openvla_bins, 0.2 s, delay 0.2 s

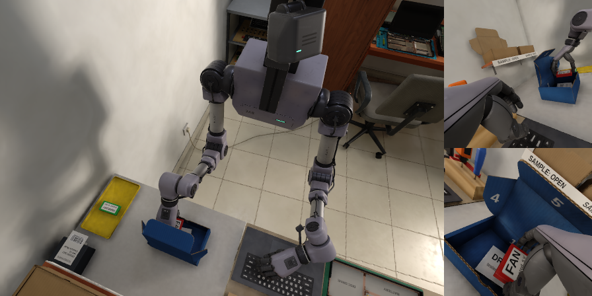R -195 323 980, -1 54 84, -18 82 -54, 67, tips 15 7 124, 24 89 125, 5 89 125, -14 88 122, -36 83 109. L 153 420 895, -55 37 75, 74 -19 64, 29, tips 15 -25 125, 22 -69 126, 5 -69 126, -13 -69 122, -33 -70 109. Base. Camera 1921, 1 -54 -84

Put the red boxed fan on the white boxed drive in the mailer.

128 128 128 128 128 128 139 128 128 128 128 128 128 128 128 128 128 128 128 128 128 128 128 128 128 128 128 128 76 128 128 128 128 128 128 128 128 128 128 128 128 128 128 128 128 128 128
